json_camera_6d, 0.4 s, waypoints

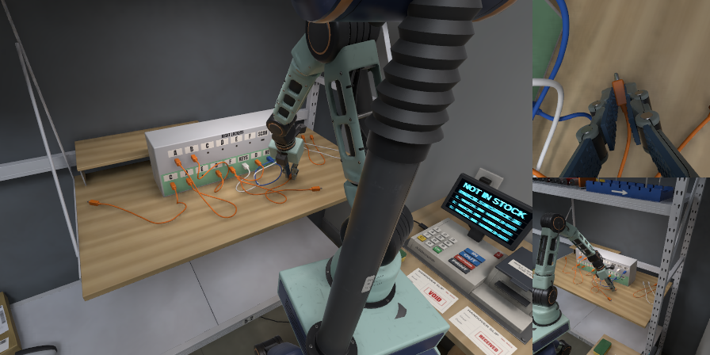R 88 -14 1032, 16 51 85, 90 27 -34, 12. Camera 583, 4 -83 -56
{"arm": {"position": [0.088, -0.014, 1.032], "rotation": [0.403, -0.817, 0.413, 0.900, 0.273, -0.339], "gripper": 0.012}}

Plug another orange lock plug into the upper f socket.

{"arm": {"position": [0.099, -0.063, 0.958], "rotation": [0.167, -0.769, 0.616, 0.949, -0.043, -0.311], "gripper": 0.000}}
